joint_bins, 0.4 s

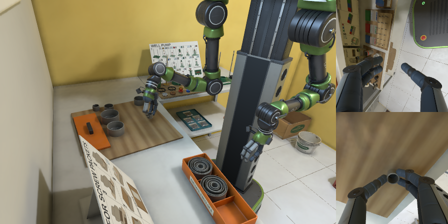R joints 27 -15 130 28 -86 139, 383 -319 855, 0 0 -100, -94 -33 0, 18, tips 0 -18 145, 12 17 146, -12 18 146. L joints -15 -45 135 0 -103 1, 217 183 779, 44 -12 -89, -86 22 -46, 40, tips 0 29 145, 12 -28 147, -12 -28 147. Torso joints 597. Base. Camera 1026 439 1450, -62 -60 -51, -71 70 4

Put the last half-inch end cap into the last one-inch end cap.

153 168 107 140 101 119 7 128 128 128 128 128 128 128 128 128 128 128 128 128 128 128 80 128 128 128 128 128 128 128 128 128 128 128 128 128
